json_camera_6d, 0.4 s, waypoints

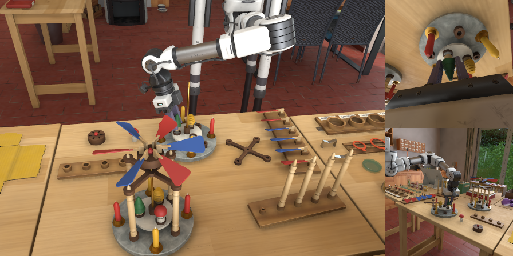R -53 -15 1060, 27 83 49, 29 -56 78, 30. Base. Camera 703, 5 -80 -59
{"arm": {"position": [-0.053, -0.015, 1.060], "rotation": [-0.916, 0.072, 0.394, 0.291, -0.556, 0.778], "gripper": 0.030}, "base": [0.000, 0.000, 0.000]}

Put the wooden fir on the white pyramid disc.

{"arm": {"position": [-0.053, -0.012, 1.061], "rotation": [-0.920, 0.061, 0.388, 0.291, -0.558, 0.777], "gripper": 0.024}, "base": [0.000, 0.000, 0.000]}
